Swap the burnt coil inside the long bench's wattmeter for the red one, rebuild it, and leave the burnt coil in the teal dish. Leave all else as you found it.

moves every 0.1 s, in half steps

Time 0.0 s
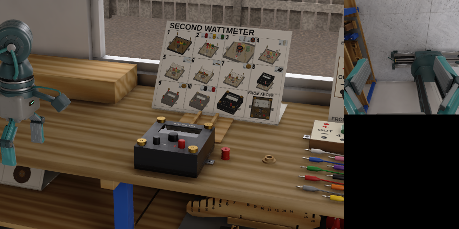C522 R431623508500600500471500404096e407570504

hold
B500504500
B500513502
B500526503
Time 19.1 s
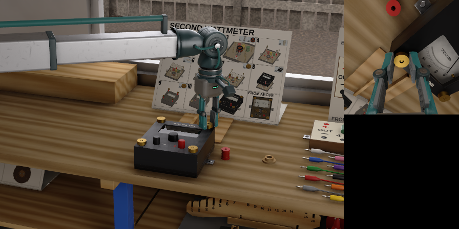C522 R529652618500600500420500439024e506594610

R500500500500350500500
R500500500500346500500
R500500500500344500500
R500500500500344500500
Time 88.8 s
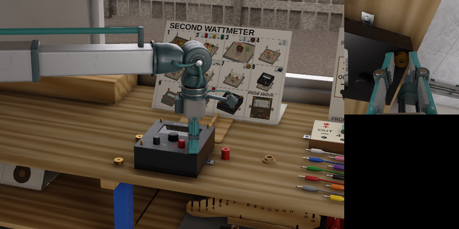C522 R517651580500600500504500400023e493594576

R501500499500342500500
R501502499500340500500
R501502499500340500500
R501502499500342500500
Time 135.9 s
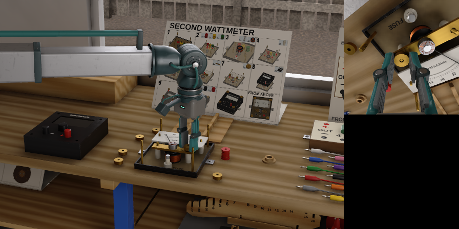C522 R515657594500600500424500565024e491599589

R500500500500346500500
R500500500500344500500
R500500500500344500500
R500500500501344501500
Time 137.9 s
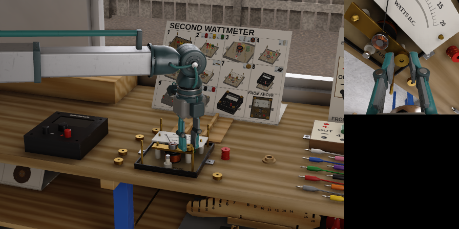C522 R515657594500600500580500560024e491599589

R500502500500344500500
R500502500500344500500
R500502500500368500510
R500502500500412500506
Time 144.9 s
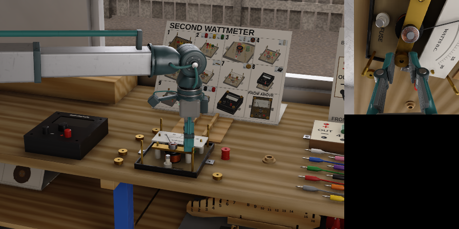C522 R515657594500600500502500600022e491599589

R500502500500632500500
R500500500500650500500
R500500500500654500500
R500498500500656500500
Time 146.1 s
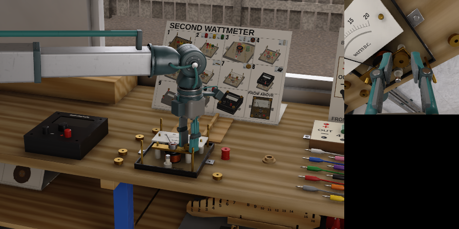C522 R515657594500600500551500414030e491599589

R500500500500656500500
R500500500500656500500
R500500500500656500500
R500500500500656500500
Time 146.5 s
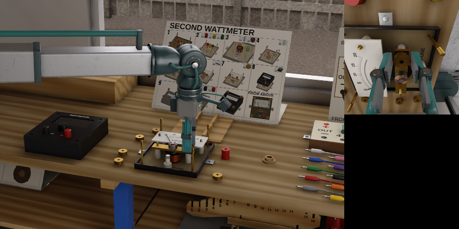C522 R515657594500600500465500406030e491599589

R500500500500656500500
R500500500500650500483
R500500500500612500500
R500500500500558500500
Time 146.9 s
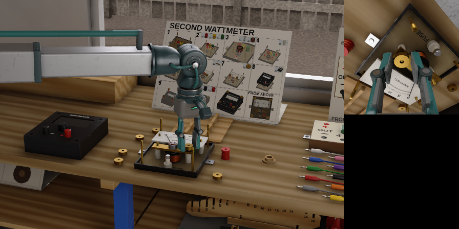C522 R515657594500600500407500464027e491599589

R500500500500478500500
R500500500500412500500
R500500500500366500500
R500500500500350500500
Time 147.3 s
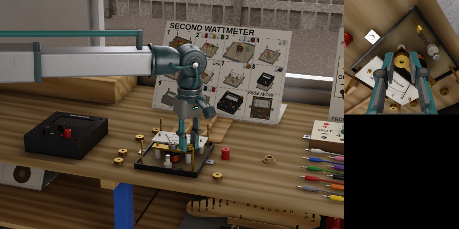C522 R515657594500600500422500437024e491599589

R500500500500344500500
R500500500500344500500
R500500500500344500500
R500500500501344501500
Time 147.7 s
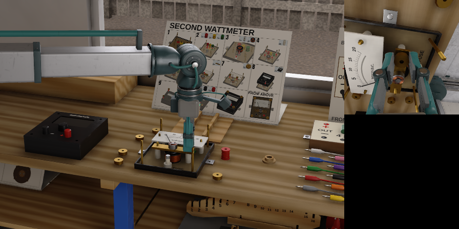C522 R515657594500600499500499400024e491599589

R500500500501344501500
R500500500501344501500
R500500500500344500500
R500500500500342500500
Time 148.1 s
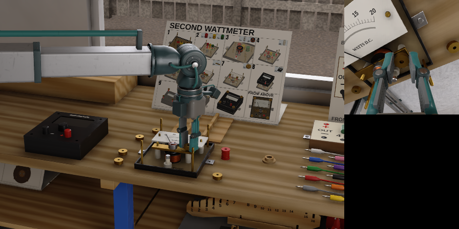C522 R515657594500600500578500437024e491599589

R500500500500342500500
R500500500500342500500
R501500499500344500500
R501500499499344501500
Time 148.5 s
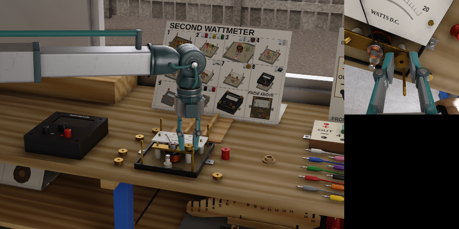C522 R515657594500600500599500511024e491599589

R501500499499344501500
R501500499499344501500
R501502499499344501500
R501502499499350501510
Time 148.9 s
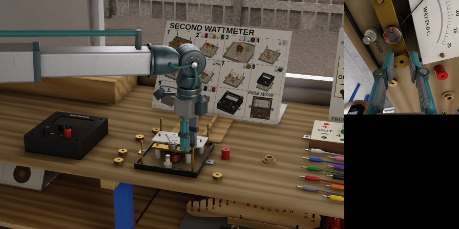C522 R515657594500600500544500590024e491599589

R501502499499388501506
R503502500499434501500
hold
R499498501500492500500
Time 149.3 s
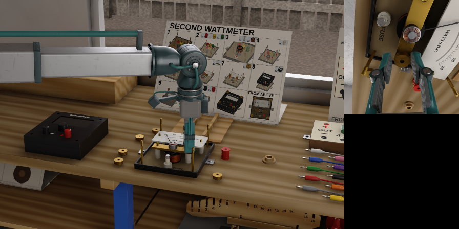C522 R515657594500600499495501600030e491599589

hold
hold
R500500500
hold
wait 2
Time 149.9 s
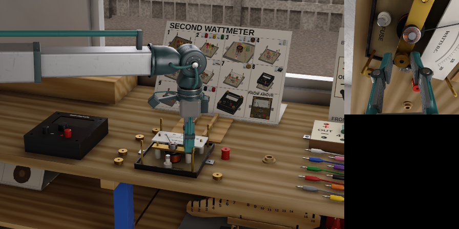C522 R515657594500600500494500600030e491599589

R500500500500550500500
R500500500500598500500
R500500500500638500500
R500500500500652500500
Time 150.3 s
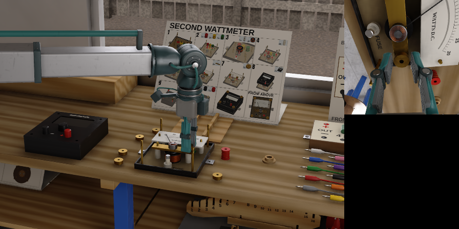C522 R515657594500600500536500593030e491599589

R500500500500656500500
R500500500500656500500
R500500500500656500500
R500500500500656500500
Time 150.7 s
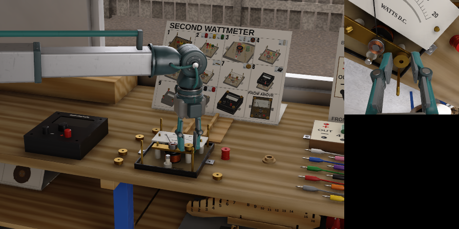C522 R515657594500600500598500520030e491599589

R500500500500656500500
R500500500499656499500
R500500500499656499500
R500500500500656500500
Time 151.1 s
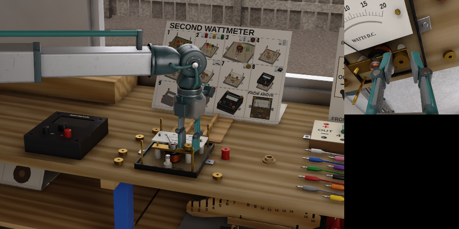C522 R515657594500600500577500436030e491599589

R500500500500658500500
R500500500500658500500
R500500500500656500500
R500500500500656500500
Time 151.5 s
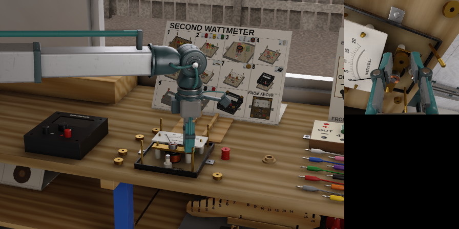C522 R515657594500600500497500400030e491599589

R500500500500656500500
R500500500500656500500
R500500500500656500500
R500500500500648500483
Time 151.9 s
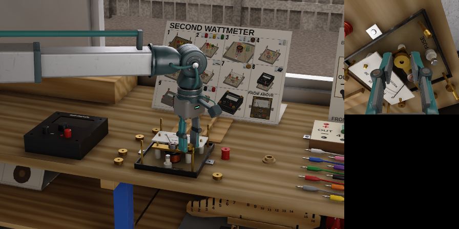C522 R515657594500600500428500431030e491599589

R500500500500610500500
R500500500500558500500
R500500500500478500500
R501500501500412500500
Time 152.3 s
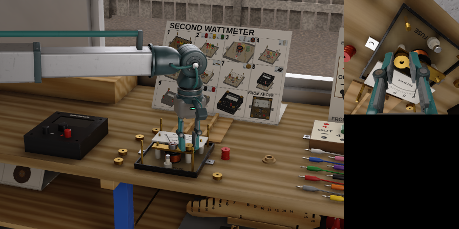C522 R515657594500600500408500462024e491599589

R501500501500368500500
R500500500500350500500
R500500500500344500500
R500500500500344500500
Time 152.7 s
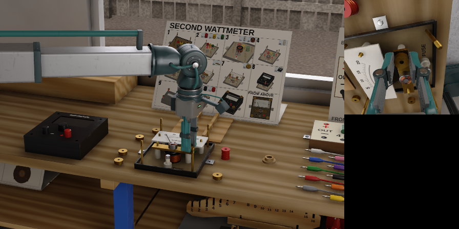C522 R515657594500600500467500406024e491599589

R500500500500344500500
R500500500500344500500
R500500500500344500500
R500500500500344500500
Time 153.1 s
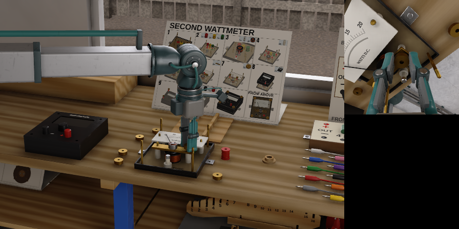C522 R515657594500600500553500415024e491599589

R500500500500344500500
R500500500500342500500
R500500500500342500500
R500500500500342500500
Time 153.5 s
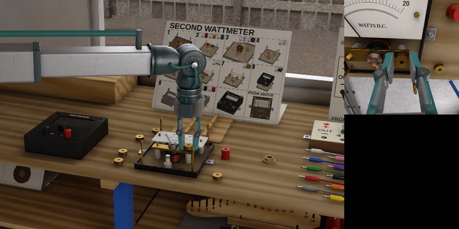C522 R515657594500600500599500489024e491599589

R501500499499344501500
R501500499499344501500
R501500499499344501500
R501500499499344501500
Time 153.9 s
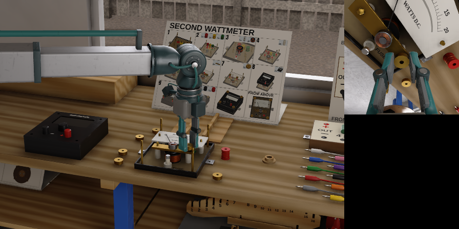C522 R515657594500600500571500571024e491599589

R501500499500344500500
R501500499500352500500
R501496499500390500500
R501492501500434500500
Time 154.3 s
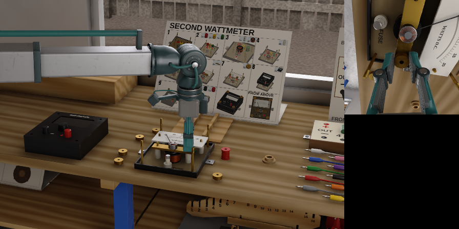C522 R515657594500600500502500600024e491599589

hold
R501494501500490500500
R500498500
hold
hold
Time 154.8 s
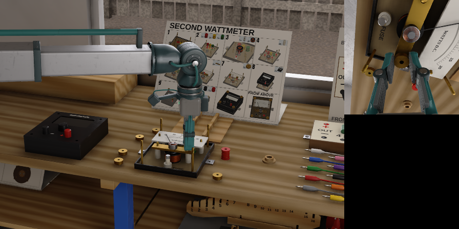C522 R515656594500600500494500600024e491598589

R500484500500530500500
R499468501500562500500
R481454512500586500500
R460454528500594500500
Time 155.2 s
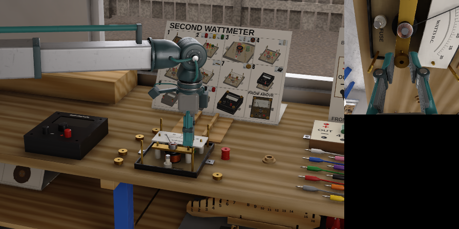C522 R515652595500600500521500598024e491595589

R428466550500596500500
R404482565500596500500
R387498576500596500500
R383510580500596500500
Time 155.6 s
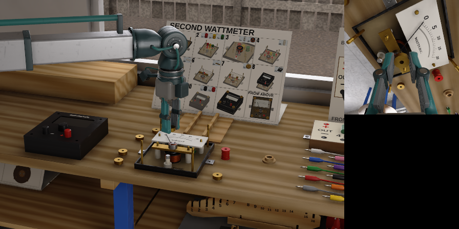C522 R501648604500600500569500573024e477591597

R383522580500596500500
R387536579500596500500
R397556572500596500500
R413574559500596500500
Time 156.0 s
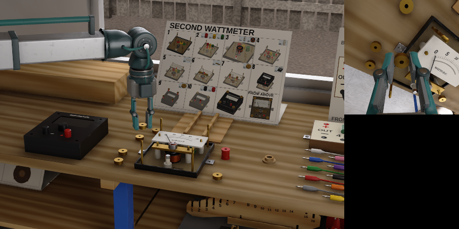C522 R482653617500600500597500526024e458595608

R438582540500596500500
R464578523500590500500
R484562510500566500500
R496542504501536501510
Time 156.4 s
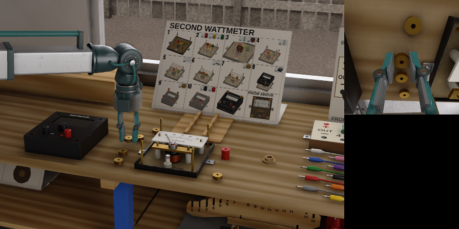C522 R474666622500600499597500475024e451607613

R499524501501514501509
hold
R500502500500500500500
hold
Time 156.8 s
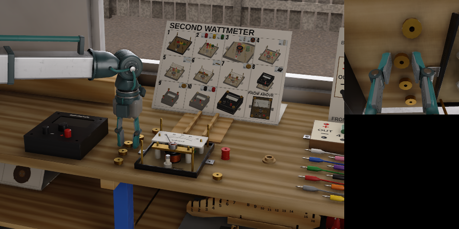C522 R473669623500600500595500469033e451609613

hold
hold
hold
R501476499
R504448496
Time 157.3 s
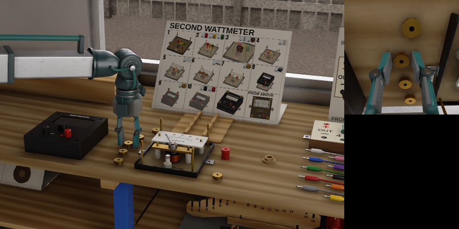C522 R474667623500600500595500470033e451609613

R514412489
R529392478500500500503
R550386460
R572396442
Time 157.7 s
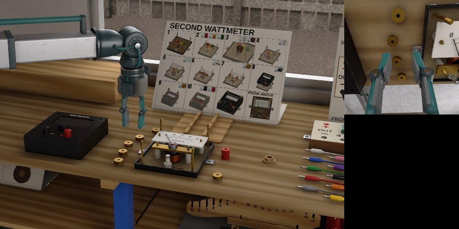C522 R479650618500600500595500470034e454595610

R592418425
R606442414
R613476410
R608504413
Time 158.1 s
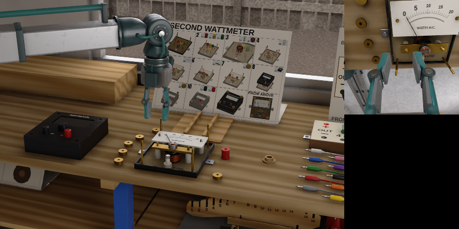C522 R496641605500600500595500470036e470585599

R582544435
R550572460
R522580482
R507570493
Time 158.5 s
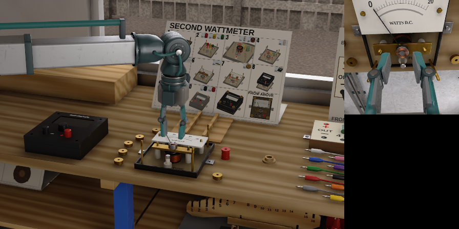C522 R505652598499600500595501470036e481593592

R501550499
R500534500499500499474
R500520500
hold
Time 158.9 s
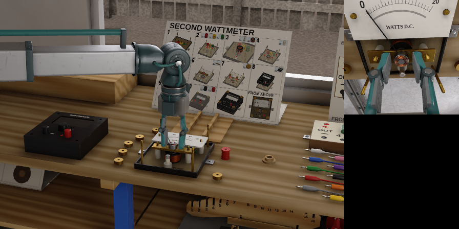C522 R505657597500600499595500470031e481599592

hold
hold
hold
hold
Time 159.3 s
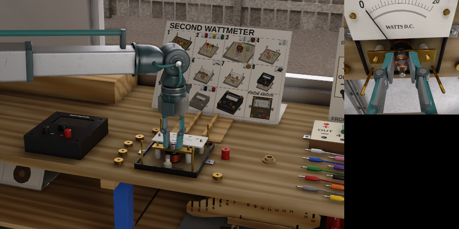C522 R505658597500600499595500470023e481600592

hold
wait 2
R500490500
R500478500
R500460500
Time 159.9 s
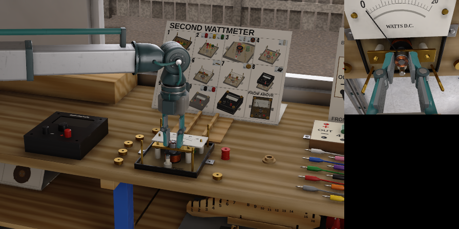C522 R505656597500600499595500470023e481599592

R496448504
R484438521
R469438546
R448450578
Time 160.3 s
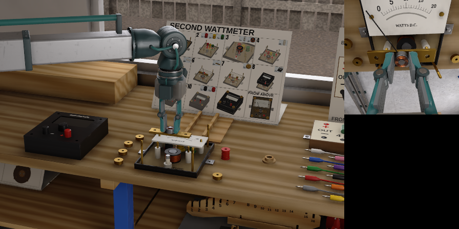C522 R502646602500600499595500470023e479590594

R430468603
R419488620
R413498629
R411506630
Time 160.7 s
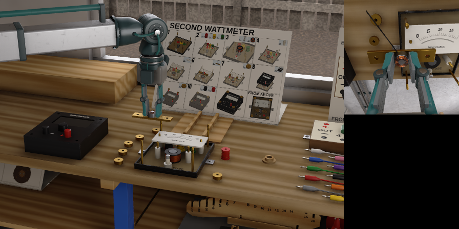C522 R491644619500600499595499470023e467587610

R411514627
R413526626
R416540623
R424562612
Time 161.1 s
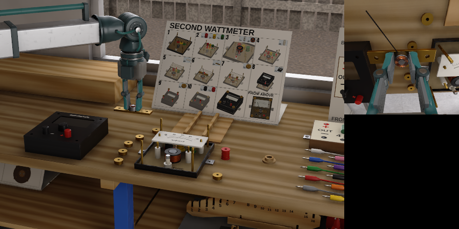C522 R474648642500600499595499470023e454590629

R435580596
R454588567
R472586541503500500500
R487568518
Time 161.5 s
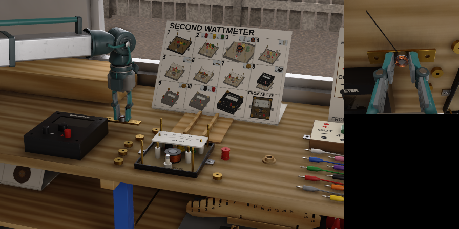C522 R467663653500600499595500470023e446603640

R494548506501500501513
R499524501500500500500
hold
hold
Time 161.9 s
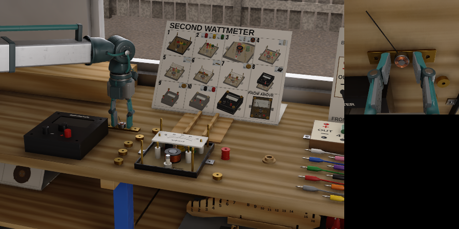C522 R466667654500600500595500470036e445608641

hold
hold
R501474499500524500500
R503444497500550500500
R510402490500570500500
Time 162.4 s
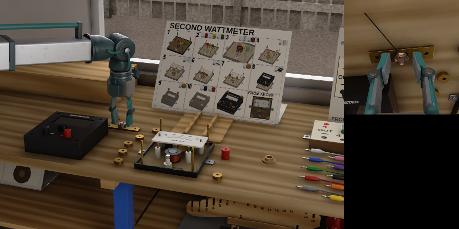C522 R466664654500600500592500460036e445605641

R523380478500576500540
R552392450500578500540
R582424424500578500540
R605462402500578500540
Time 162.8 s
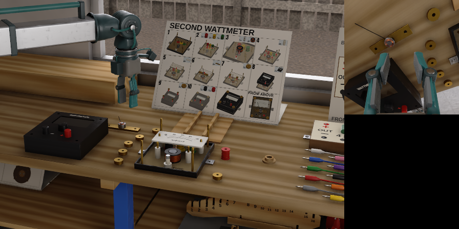C522 R473646647500600500565500424044e452590635

R618484392500578500534
R619500388500578500500
R619512388500576500500
R617530390500576500500
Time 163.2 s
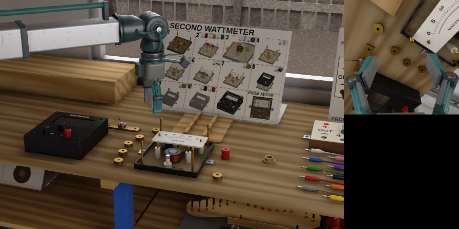C522 R493645629500600500526500403078e470588619

R609548397499576499500
R585568421499578499500
R555578447499574499500
R527570474500552500500
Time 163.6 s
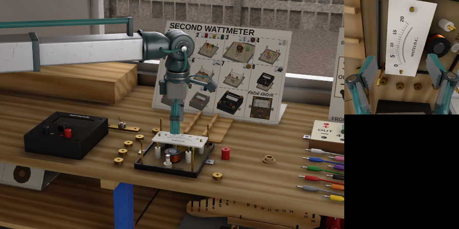C522 R509655614500600500482500402078e485597607

R510554490500528500477
R503530497
hold
hold
